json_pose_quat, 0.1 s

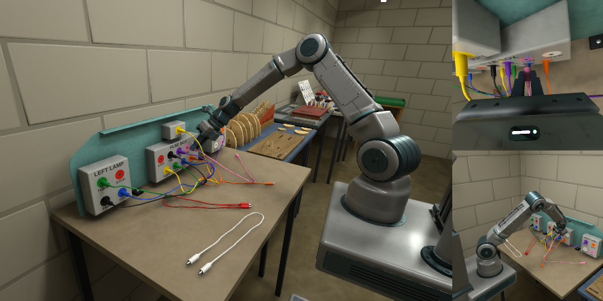R 712 -56 123, 51 35 -78, -6 -90 -44, 11. Base. Camera 173 723 492, 42 -83 -37, -88 -46 4
{"arm": {"position": [0.712, -0.056, 0.123], "rotation": [0.208, -0.940, 0.087, -0.254], "gripper": 0.011}, "base": [0.000, 0.000, 0.000]}

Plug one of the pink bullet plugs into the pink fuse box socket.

{"arm": {"position": [0.723, -0.057, 0.123], "rotation": [0.208, -0.940, 0.086, -0.259], "gripper": 0.000}}
